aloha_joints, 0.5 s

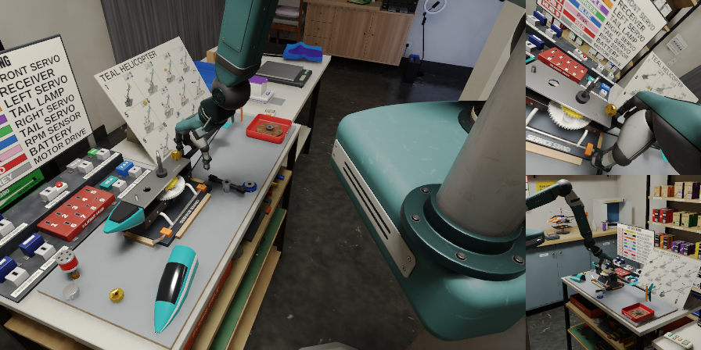R joints -43 59 105 -21 0, 460 393 143, 0 0 -100, 73 68 1, 49, tips 15 3 124, 14 93 125, 6 43 74. Torso joints 873. Base. Camera -188 358 604, 76 -17 -63, -18 -98 5
[-0.751, 1.026, 1.831, -0.367, -0.002, 0.52, 0.015, 0.003, 0.124, 0.014, 0.093, 0.125, 0.006, 0.043, 0.074, 0.873, 0.000, 0.000, 0.000]

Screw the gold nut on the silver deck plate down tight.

[-0.798, 1.023, 1.845, -0.372, 0.001, 0.47, 0.015, 0.003, 0.124, 0.017, 0.085, 0.126, 0.006, 0.043, 0.074, 0.873, 0.000, 0.000, 0.000]
